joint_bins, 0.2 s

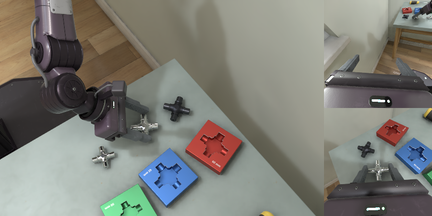R joints 59 -6 136 103 -11 -70 76, 293 -539 28, 59 -33 -74, -49 -87 0, 62. L joints 17 65 -56 127 -21 -15 -146, 394 54 187, 41 -70 -59, -91 -35 -22, 110. Torso joints 842. Camera 139 -872 742, 26 42 -87, 82 -57 -3

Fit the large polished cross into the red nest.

128 128 128 128 128 128 128 119 128 128 128 128 128 128 128 255 128
